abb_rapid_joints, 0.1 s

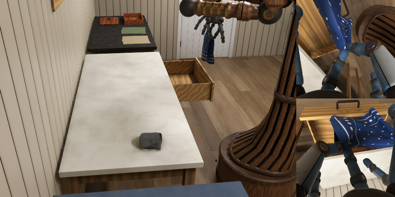R joints 73 78 -85 120 91 -86 -33, 582 -305 1047, 6 29 -96, 17 94 29, 0, tips 0 -13 180, 115 0 177, 1 5 181, -115 0 177. L joints 8 88 -90 109 88 -91 158, 497 -152 1049, 0 1 -100, -54 -84 -1, 0, tips 0 15 178, 116 0 177, -1 -4 179, -116 0 177. Torso joints 366. Base. Camera -151 1955 1689, 43 -77 -47, -87 -49 0
T_ROB_R: MoveAbsJ [72.9,77.5,-84.8,120.2,90.6,-86.2,-33.0], vmax, fine, tool0;
T_ROB_R: g_MoveTo 0.0;
T_ROB_R: Set_thumb [0.0,-13.2,180.2];
T_ROB_R: Set_index [115.3,0.0,177.1];
T_ROB_R: Set_middle [0.6,4.6,181.4];
T_ROB_R: Set_ring [-115.5,0.0,176.6];
T_ROB_L: MoveAbsJ [7.9,88.3,-89.9,108.8,88.3,-91.1,158.0], vmax, fine, tool0;
T_ROB_L: g_MoveTo 0.0;
T_ROB_L: Set_thumb [0.0,15.4,177.9];
T_ROB_L: Set_index [116.0,0.0,177.1];
T_ROB_L: Set_middle [-0.5,-3.8,179.1];
T_ROB_L: Set_ring [-115.7,0.0,177.2];
Set_torso [365.7];
Set_base [0.0,0.0,0.0];

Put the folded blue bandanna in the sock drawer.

T_ROB_R: MoveAbsJ [77.3,76.0,-87.5,121.8,88.8,-86.3,-36.5], vmax, fine, tool0;
T_ROB_R: Set_thumb [0.0,-1.4,173.5];
T_ROB_R: Set_index [115.3,0.0,177.2];
T_ROB_R: Set_middle [0.1,-12.7,172.2];
T_ROB_R: Set_ring [-115.2,0.0,176.7];
T_ROB_L: MoveAbsJ [3.9,86.7,-92.0,109.1,86.1,-89.3,162.3], vmax, fine, tool0;
T_ROB_L: Set_thumb [0.0,8.1,174.0];
T_ROB_L: Set_index [115.6,0.0,177.3];
T_ROB_L: Set_middle [0.0,8.3,171.9];
Set_base [0.0,-0.2,0.0];
